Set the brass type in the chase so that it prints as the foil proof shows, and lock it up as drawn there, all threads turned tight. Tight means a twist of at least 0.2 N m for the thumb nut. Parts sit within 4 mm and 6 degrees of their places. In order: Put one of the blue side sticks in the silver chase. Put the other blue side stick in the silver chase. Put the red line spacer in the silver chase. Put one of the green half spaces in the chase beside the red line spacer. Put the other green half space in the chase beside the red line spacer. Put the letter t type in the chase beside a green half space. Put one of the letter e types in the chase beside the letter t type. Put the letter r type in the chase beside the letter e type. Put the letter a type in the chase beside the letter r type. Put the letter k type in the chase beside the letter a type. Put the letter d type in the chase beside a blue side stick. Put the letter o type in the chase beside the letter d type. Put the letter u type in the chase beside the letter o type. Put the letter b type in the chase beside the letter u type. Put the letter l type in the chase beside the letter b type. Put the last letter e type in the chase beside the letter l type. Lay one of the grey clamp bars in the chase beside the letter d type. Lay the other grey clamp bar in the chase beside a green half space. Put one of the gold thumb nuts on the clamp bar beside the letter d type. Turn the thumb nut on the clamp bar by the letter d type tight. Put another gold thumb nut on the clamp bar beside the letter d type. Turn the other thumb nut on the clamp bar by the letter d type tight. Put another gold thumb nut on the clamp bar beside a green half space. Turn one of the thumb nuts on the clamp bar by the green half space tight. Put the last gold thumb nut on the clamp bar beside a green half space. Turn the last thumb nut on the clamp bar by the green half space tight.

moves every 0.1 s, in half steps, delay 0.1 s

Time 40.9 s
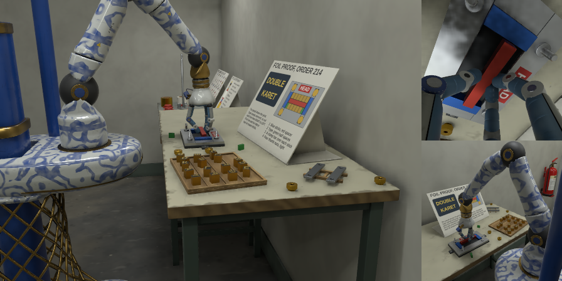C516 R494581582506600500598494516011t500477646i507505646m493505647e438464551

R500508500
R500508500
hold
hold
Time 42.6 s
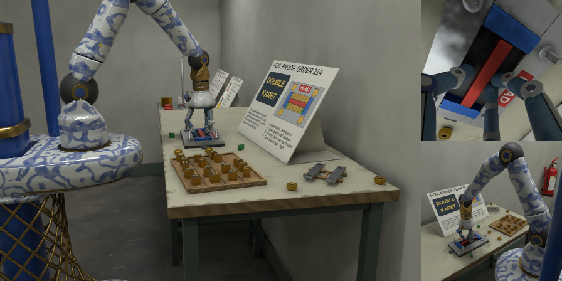C516 R494583582506600500598494516018t500466647i507504647m493504646e439464551

R503478500
R503462498
R511440484498494501500
R527428467498486501500
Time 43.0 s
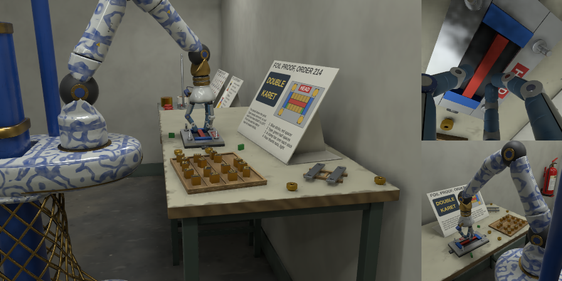C516 R495575580506600500598494518018t500466647i507504647m493504646e435462549

R548446441500476503500
R563474421498468504500
R573492411496460505500
R571500412496458505500
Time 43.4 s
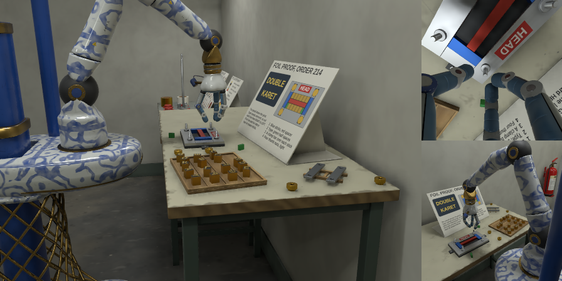C516 R507567565503600500592497540018t500466647i507504647m493504646e439463543

R570506414499460506500
R566514419500464503500
R553534437498474501500
R531550461498484501500
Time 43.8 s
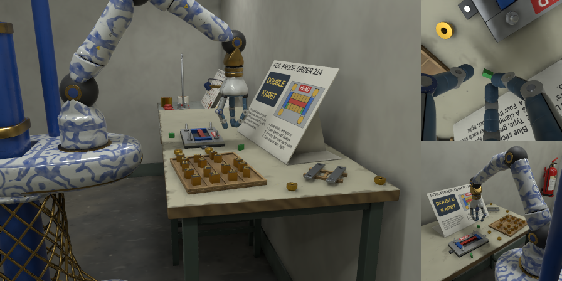C516 R521571548500600500579500562018t500466647i507504647m493504646e450469536

R514548482500492500500
R505534494
R499518498
R498506501
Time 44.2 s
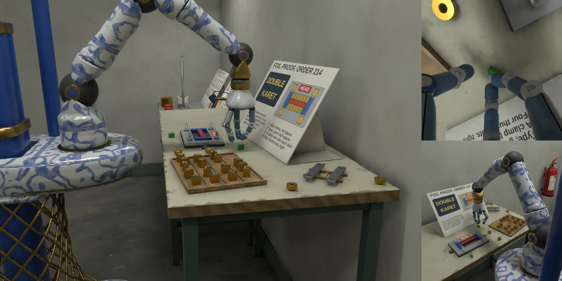C516 R523579546500600500577500564018t500466647i507504647m493504646e454473535

hold
hold
Ri507505500m492505500
hold
Ri508505500m492505500
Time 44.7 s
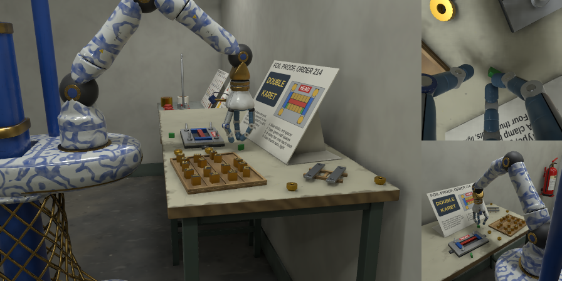C516 R522579546500600500577500564022t500466647i510506646m490506646e454472535

hold
hold
Ri502501500
hold
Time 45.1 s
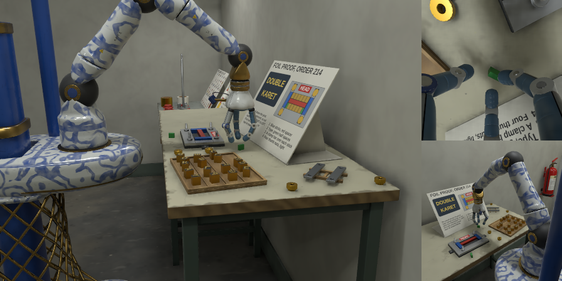C516 R522579546500600500577500564032t500466647i516510647m484509646e454472535

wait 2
R502506499
R502516499
R502524499500502500500
R502526499
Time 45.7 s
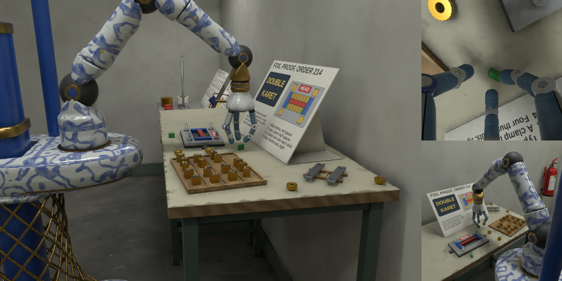C516 R523581546500600500577500564032t500466647i517510647m484509646e456474535

R502522499
R500516500
hold
hold
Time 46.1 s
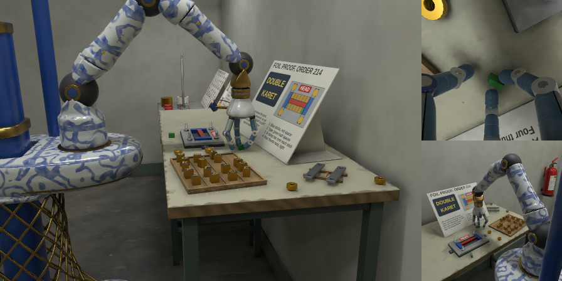C516 R523585546500600500577500564032t500466647i517510647m484509646e457475535

hold
Ri493496500m506496500
hold
hold
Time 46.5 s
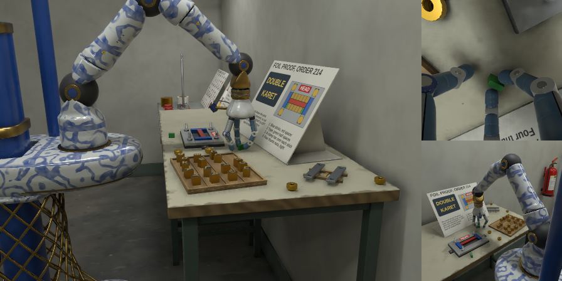C516 R523585546500600500577500564026t500466647i513508647m487507647e457475535

hold
Rm503499500
Ri497498499m504500499
Ri496498499m505500499
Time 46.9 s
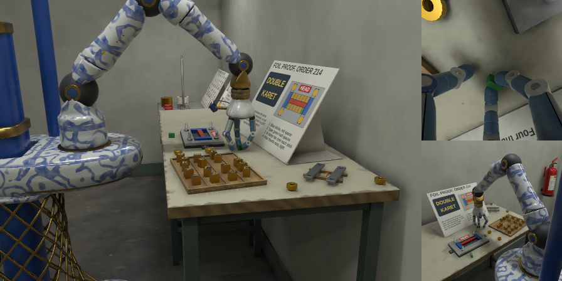C516 R523585546500600500577500564024t500466647i511506647m489506647e457475535

Ri495498498m506500498
Ri494499497m506500498
Ri493499497
hold
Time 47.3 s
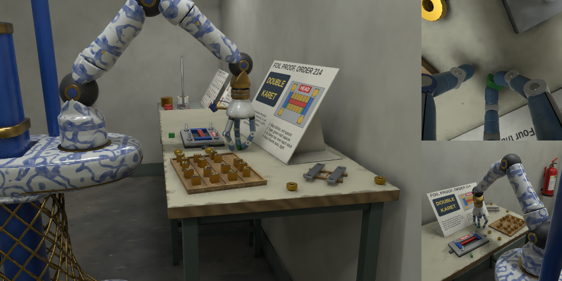C516 R523585546500600500577500564023t500466647i511505647m490506647e457475535

hold
R500484500
R500466500500498500500
R497444502500484500500
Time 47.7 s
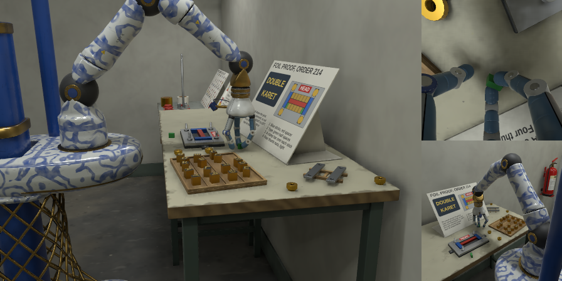C516 R523583546500600500577500564023t500466647i511505647m490506647e457475535

R492430506500466500500
R479436516501444502500
R467452526501424502500
R462472532500414500500
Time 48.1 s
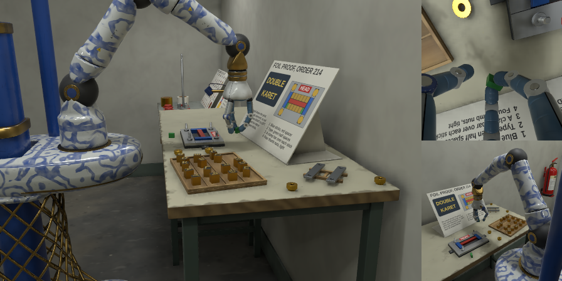C516 R520570548500600500554500584023t500466647i511505647m490506647e450469534

R457486536500410500500
R458494534500408503500
R460498533500408503500
R462500532501408502500
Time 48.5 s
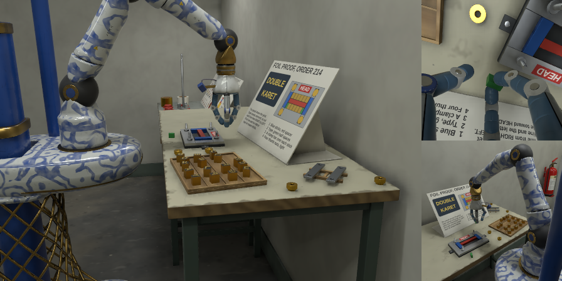C516 R510567556500600500482500598023t500466647i511505647m490506647e443465533

R460500533501408502500
R462500532501408502500
R459500532501408502500
R457500533501406502500e484494489
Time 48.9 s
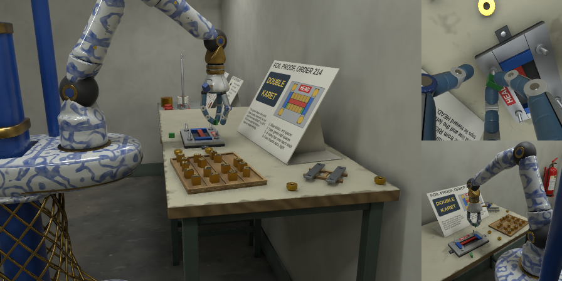C516 R502567564500600500424500565023t500466647i511505647m490506647e439463532

R457500536500410500500
R455506537500414500500
R455512537501422502500
R462524529501438502500
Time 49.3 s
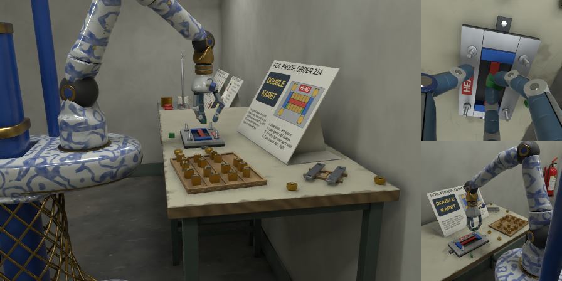C516 R492569571500600499400500508023t500466647i511505647m490506647e437462532

R471534522501456502500
R485536514501476502500
R495530506
R499516498
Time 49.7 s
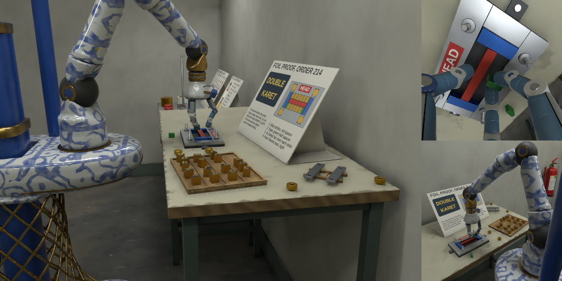C516 R488575575500600499401499486023t500466647i511505647m490506647e439463532

hold
hold
hold
R500500500502500499500
R500504500503500498500
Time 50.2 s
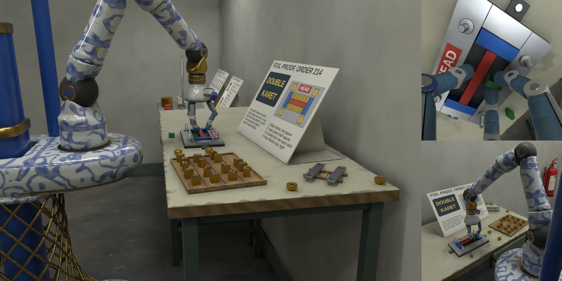C516 R488576574500600500401500486023t500466647i511505647m490506647e440464531

R499508498506500498500
R499512498507500500500
R499512498
R500510500
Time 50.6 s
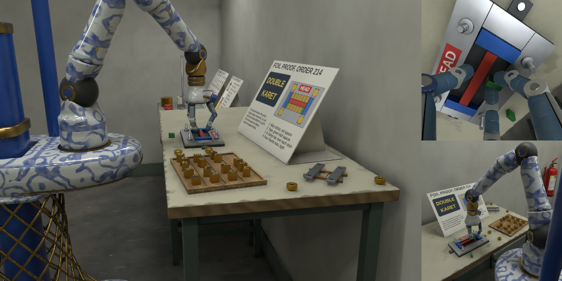C516 R488578574501600504401501486023t500466647i511505647m490506647e441464530

R501508502
R500508500
R500508500
R500506500
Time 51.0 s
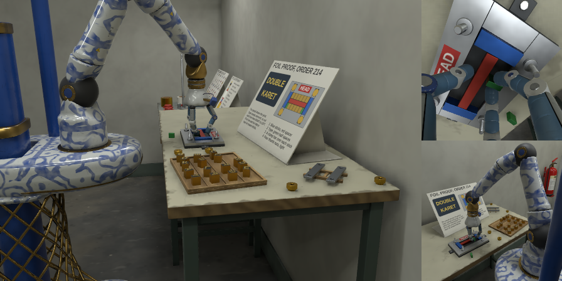C516 R488580574500600504401501486023t500466647i511505647m490506647e442465530

R500506500
R500508500
R500508500
R500506500
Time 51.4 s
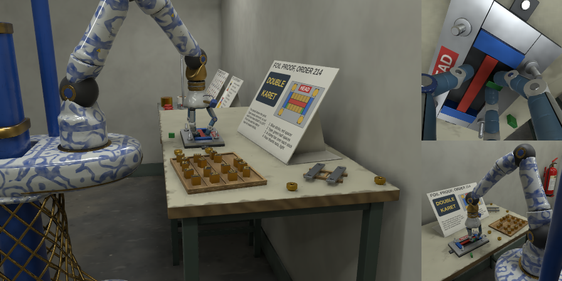C516 R488582574501600504401501486023t500466647i511505647m490506647e443465530

hold
hold
hold
R500494500
R500488500
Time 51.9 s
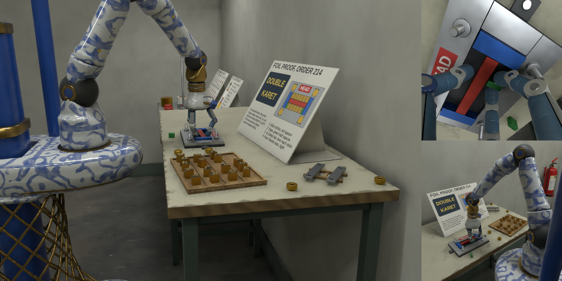C516 R488582574501600504401501486023t500466647i511505647m490506647e443465530

R500482500
R500478500
R502480499
R500486500
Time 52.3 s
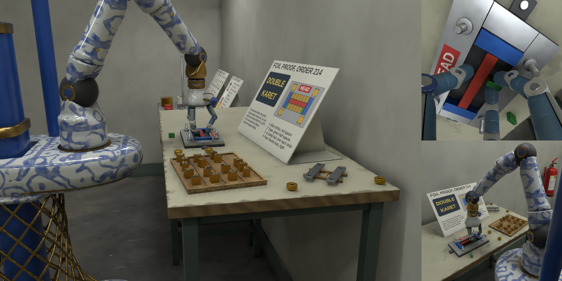C516 R488579575501600504401501486023t500466647i511505647m490506647e441464530

hold
hold
hold
R499502498498502501500
R499504498497508500500
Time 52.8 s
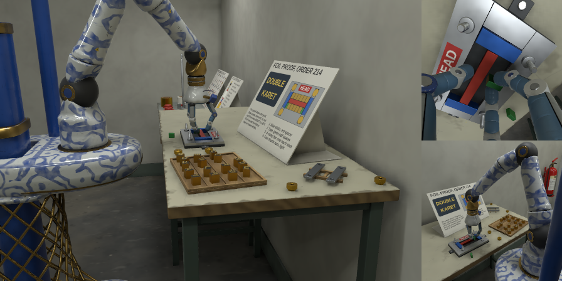C516 R488577575501600504401501486023t500466647i511505647m490506647e440464530

R499506498499508498500
R499508498
R500510500500502500500
R500510500
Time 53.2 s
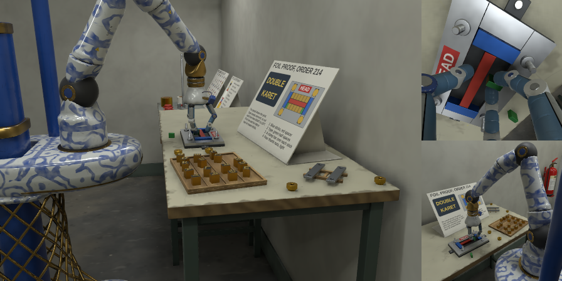C516 R488579574501600503400501490023t500466647i511505647m490506647e441464531

R500506500
R500506500
R500508500
R500508500
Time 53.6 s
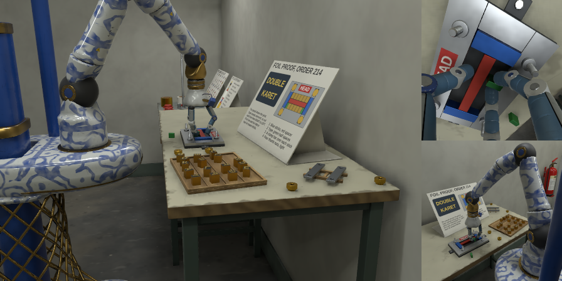C516 R488580574501600503400501491023t500466647i511505647m490506647e442465531

R500508500
R500508500
R500506500
hold
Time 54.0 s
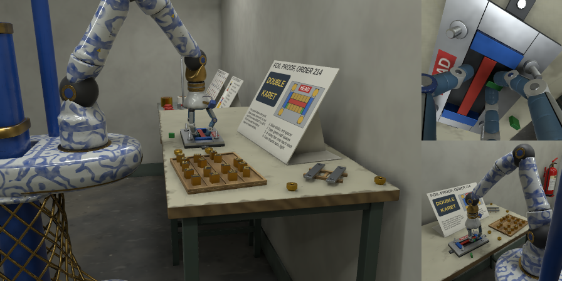C516 R488582574501600503400501491023t500466647i511505647m490506647e443465531

hold
Ri507504500m493504500
Ri508504499m492504499
Ri508504499m492504499
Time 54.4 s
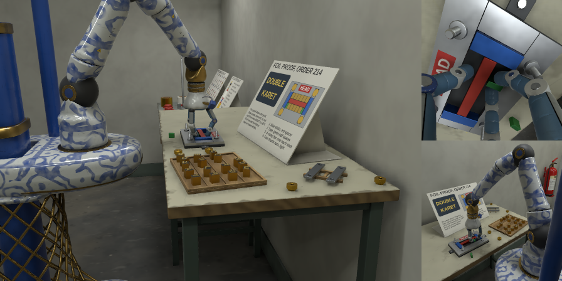C516 R488583574501600503400501491028t500466647i514508646m486508647e443465531

Ri505503500m495503500
Ri501501501m499501501
Ri499501502m501500501
Ri497501502m502499500
Ri495500502m502499500
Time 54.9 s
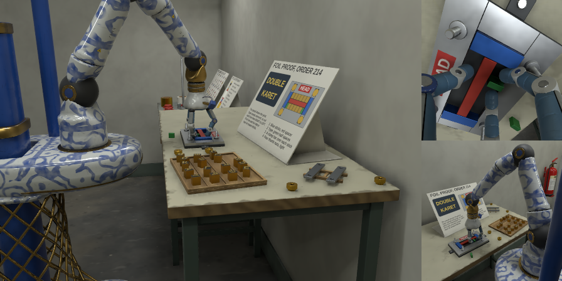C516 R488583574501600503400501491034t500466647i518509647m482510647e443465531

Ri494500501
Ri495501499
Ri498501497
Ri505503499
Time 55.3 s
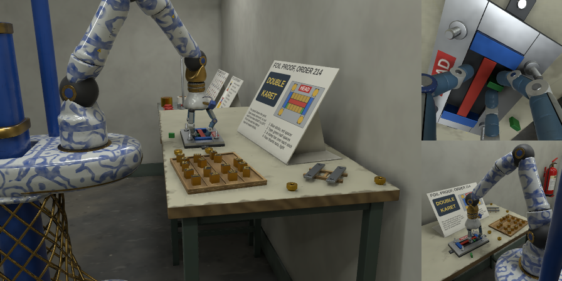C516 R488583574501600503400501491029t500466647i512509648m484509647e443465531

Ri505501499
Ri504500500
Ri504499501
R500498500i502499501
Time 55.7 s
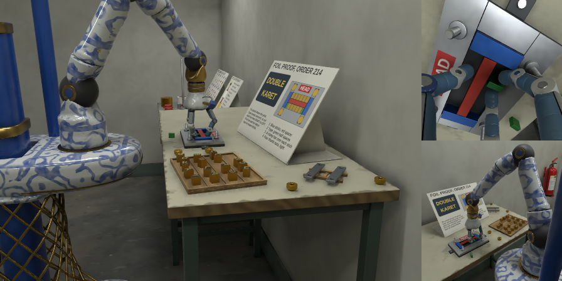C516 R488583574501600503400501491032t500466647i516509646m484509647e443465531

R500492500
R500476500i499500500
R497460500500506500500
R491448504500528500500
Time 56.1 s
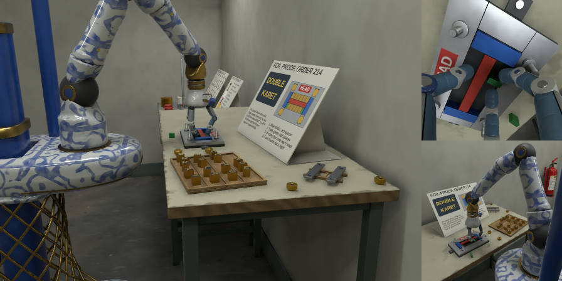C516 R488578574501600503400501493032t500466647i517509647m484509647e440463531

R484444509500556503500
R478456514500578503500
R475470517500594503500
R472484516500598503500
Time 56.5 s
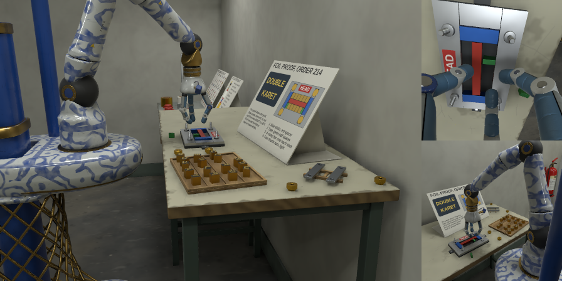C516 R484569577501600502410500544032t500466647i517509647m484509647e430459536

R472490516500600503500
R474496515500600503500
R474498515500602503500
R475498517500600503500
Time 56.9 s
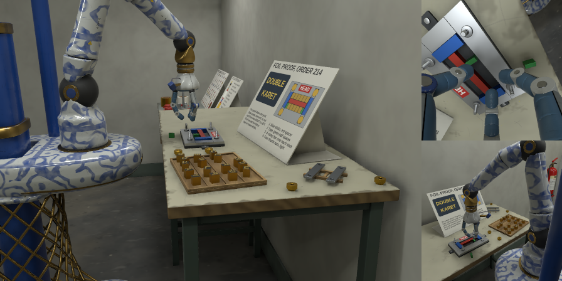C516 R479567580501600502455499589032t500466647i517509647m484509647e425457539

R477498515498600501500
R475500514498600501500
R475502514501602502500
R474500515501602502500
